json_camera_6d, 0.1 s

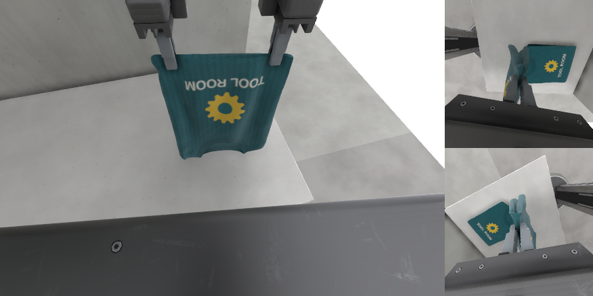R 102 -180 356, 0 47 88, 7 88 -47, 8. L -98 -169 349, 0 47 88, -7 -88 47, 8. Base. Camera 1442, 0 -47 -88
{"right": {"position": [0.102, -0.180, 0.356], "rotation": [0.998, -0.060, 0.031, 0.067, 0.881, -0.469], "gripper": 0.008}, "left": {"position": [-0.098, -0.169, 0.349], "rotation": [-0.997, 0.062, -0.034, -0.071, -0.880, 0.470], "gripper": 0.008}, "base": [0.000, 0.000, 0.000]}

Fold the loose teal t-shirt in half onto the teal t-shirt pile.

{"right": {"position": [0.103, -0.180, 0.355], "rotation": [0.998, -0.060, 0.032, 0.067, 0.881, -0.468], "gripper": 0.008}, "left": {"position": [-0.097, -0.169, 0.349], "rotation": [-0.997, 0.063, -0.036, -0.072, -0.880, 0.469], "gripper": 0.007}, "base": [0.000, 0.000, 0.055]}
